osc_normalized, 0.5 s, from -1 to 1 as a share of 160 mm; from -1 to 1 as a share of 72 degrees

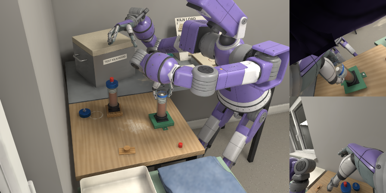R 441 -302 361, 36 70 -62, 92 -17 35, 96, tips 15 -12 123, 21 106 124, 4 106 125, -13 107 122. L 370 -102 150, -1 0 -100, 98 -21 -1, 42, tips 15 -17 124, 24 -74 126, 7 -74 125, -10 -43 56. Base. Camera 1072 714 818, -50 -68 -53, -81 59 0

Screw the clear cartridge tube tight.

[0.000, 0.000, 0.000, 0.000, 0.000, 0.000, -1.00, 0.000, 0.000, 0.000, 0.000, 0.000, 0.000, 0.000, 0.000, 0.000, 0.000, 0.000, 0.000, 0.009, 0.000, 0.002, 0.001, -0.008, 0.453, -0.05, 0.006, 0.080, 0.007, 0.007, -0.055, 0.007, 0.001, -0.051, 0.009, 0.000, 0.000, 0.000, 0.000, 0.000, 0.000]
